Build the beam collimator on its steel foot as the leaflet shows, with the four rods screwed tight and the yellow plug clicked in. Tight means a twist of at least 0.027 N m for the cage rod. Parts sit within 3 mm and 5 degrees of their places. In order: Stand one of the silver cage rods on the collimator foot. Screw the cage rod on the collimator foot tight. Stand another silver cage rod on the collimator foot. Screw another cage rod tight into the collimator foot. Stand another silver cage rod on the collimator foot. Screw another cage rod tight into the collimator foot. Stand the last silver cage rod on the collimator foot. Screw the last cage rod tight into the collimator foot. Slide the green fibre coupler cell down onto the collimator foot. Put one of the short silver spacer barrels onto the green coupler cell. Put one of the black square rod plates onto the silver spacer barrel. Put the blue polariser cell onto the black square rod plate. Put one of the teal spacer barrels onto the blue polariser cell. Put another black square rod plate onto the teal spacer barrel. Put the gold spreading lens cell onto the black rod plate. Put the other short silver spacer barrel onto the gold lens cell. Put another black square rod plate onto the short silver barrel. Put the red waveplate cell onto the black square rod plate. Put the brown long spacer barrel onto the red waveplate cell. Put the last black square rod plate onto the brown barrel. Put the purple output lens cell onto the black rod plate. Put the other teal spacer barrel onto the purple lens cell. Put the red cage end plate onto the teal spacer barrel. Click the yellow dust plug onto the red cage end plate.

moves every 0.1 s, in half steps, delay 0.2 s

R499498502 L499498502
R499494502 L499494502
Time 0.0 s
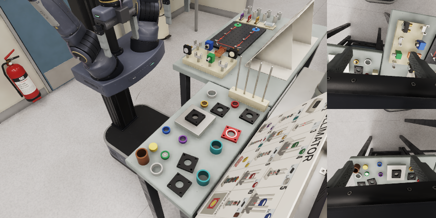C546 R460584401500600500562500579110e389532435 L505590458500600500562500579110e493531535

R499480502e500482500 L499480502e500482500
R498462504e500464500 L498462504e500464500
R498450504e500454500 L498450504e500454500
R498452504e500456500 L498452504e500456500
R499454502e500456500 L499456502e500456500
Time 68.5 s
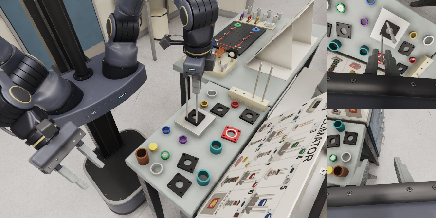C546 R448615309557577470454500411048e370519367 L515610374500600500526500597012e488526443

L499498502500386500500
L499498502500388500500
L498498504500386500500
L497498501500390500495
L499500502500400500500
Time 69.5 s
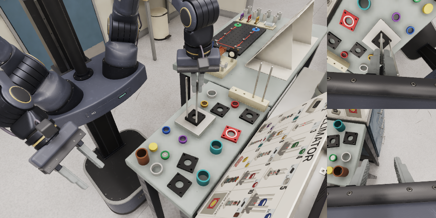C546 R448615309557577470454500411048e370519367 L515610373500600500400500507005e478523437

hold
hold
L499498502500548500500
L499498502500594500500
L499498502500612500500
L499498502500614500500
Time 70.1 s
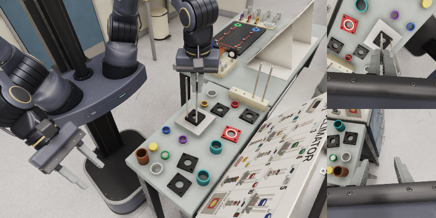C546 R448615309557577470454500411048e370519367 L515610373500600500404500529005e479523437

L499498502500614500500
L499498502500610500500
L499498502500612500500
L499498502500612500500
L499498502500614500500e528512512
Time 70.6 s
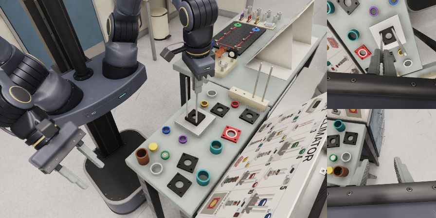C546 R448615309557577470454500411048e370519366 L515610374500600500477500597005e484525441

L499498502500612500500
L499498502499612502500
L500498500500612500500
L498498499500612500500
L500498500500612500500
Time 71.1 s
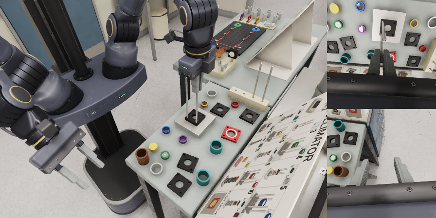C546 R448615309557577470454500411048e370519367 L515610374500600500573500568005e490527444

L498498499500612500500
L498498499500612500500
L498498499500612500500
L497498501500612500500
L497498501500616500500
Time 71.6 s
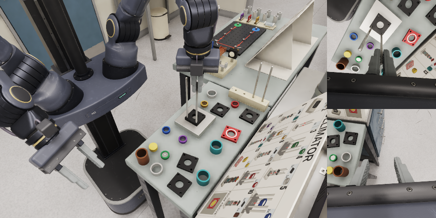C546 R448615309557577470454500411048e370519367 L515610374500600500596500472005e495529446

L497498501500612500500
L497498501500612500500
L497498501500612500500
L497498501500614500500
L497498501500612500515e526520506
